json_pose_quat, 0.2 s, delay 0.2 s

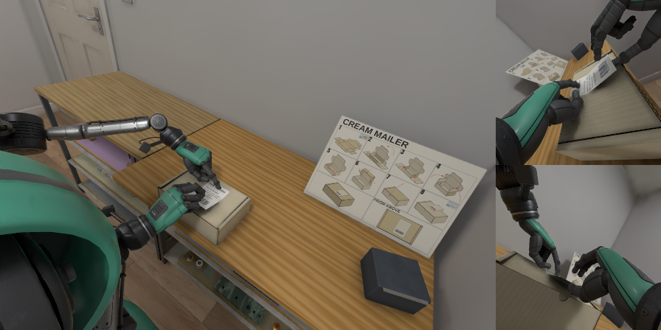R 403 -34 870, 87 -13 -47, 47 -6 88, 22, tips 17 25 125, 24 62 125, 6 62 125, -10 40 66, -22 39 57. L 500 38 818, 8 -30 -95, -28 91 -31, 0, tips 33 -78 95, 36 -114 119, 5 -40 64, -10 -37 58, -22 -37 55. Base. Camera 96 -361 1354, 67 41 -62, 60 -79 14
{"right": {"position": [0.403, -0.034, 0.870], "rotation": [0.390, 0.648, 0.563, 0.334], "gripper": 0.022, "thumb": [0.017, 0.025, 0.125], "index": [0.024, 0.062, 0.125], "middle": [0.006, 0.062, 0.125], "ring": [-0.010, 0.040, 0.066], "little": [-0.022, 0.039, 0.057]}, "left": {"position": [0.500, 0.038, 0.818], "rotation": [0.019, -0.148, 0.977, -0.155], "gripper": 0.000, "thumb": [0.033, -0.078, 0.095], "index": [0.036, -0.114, 0.119], "middle": [0.005, -0.040, 0.064], "ring": [-0.010, -0.037, 0.058], "little": [-0.022, -0.037, 0.055]}, "base": [0.000, 0.000, 0.000]}

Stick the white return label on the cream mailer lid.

{"right": {"position": [0.396, -0.034, 0.871], "rotation": [0.388, 0.648, 0.565, 0.332], "gripper": 0.018, "thumb": [0.013, 0.030, 0.123], "index": [0.024, 0.061, 0.126], "little": [-0.022, 0.039, 0.059]}, "left": {"position": [0.502, 0.043, 0.806], "rotation": [0.019, -0.158, 0.979, -0.127], "index": [0.024, -0.088, 0.126], "middle": [0.005, -0.040, 0.065], "ring": [-0.010, -0.038, 0.058]}}
